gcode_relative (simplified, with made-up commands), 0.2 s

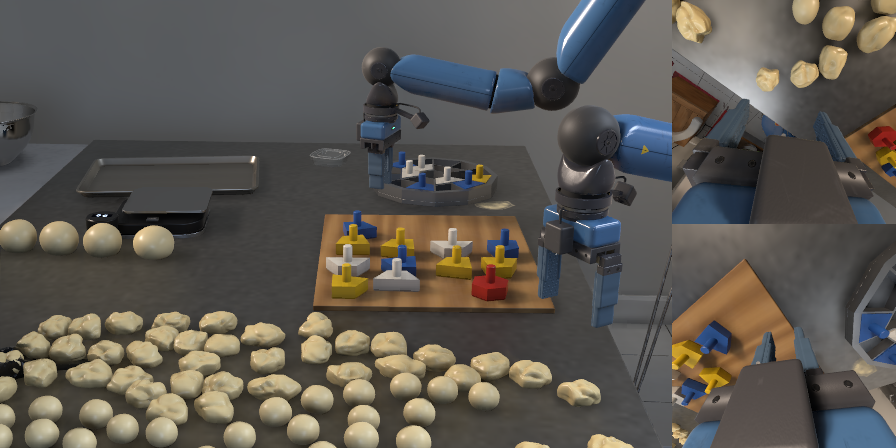R 465 -529 84, -1 -1 -100, -79 -61 1, 30. L 591 178 122, 0 0 -100, 0 -100 0, 94. Base. Camera 1429 1078 644, -45 -83 -33, -88 47 0

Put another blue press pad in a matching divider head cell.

T1 G91 G1 X35.3 Y30.4 Z-1.1 A0.1 B-0.1 C-4.8 S29.6
